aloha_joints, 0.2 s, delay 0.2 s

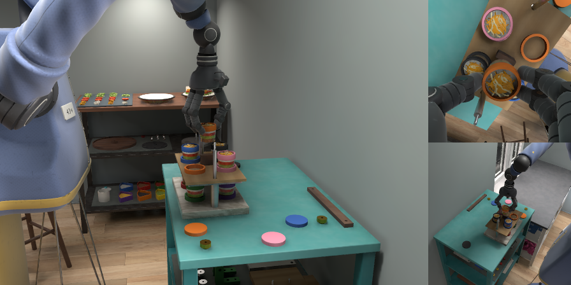R joints 139 24 -117 128 -58 30 -19, 552 -37 228, 1 2 -100, -85 -52 -2, 44, tips 0 -33 176, 15 33 178, -15 34 178. Torso joints 615. Base. Camera 454 -1282 530, 9 96 -27, 100 -9 0
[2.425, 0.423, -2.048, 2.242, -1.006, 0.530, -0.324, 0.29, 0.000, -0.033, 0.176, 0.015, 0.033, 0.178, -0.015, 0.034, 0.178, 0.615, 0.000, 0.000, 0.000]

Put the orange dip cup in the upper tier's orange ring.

[2.431, 0.535, -2.087, 2.378, -1.018, 0.473, -0.328, 0.19, 0.000, -0.025, 0.174, 0.015, 0.027, 0.176, -0.015, 0.028, 0.176, 0.615, 0.000, 0.000, 0.000]
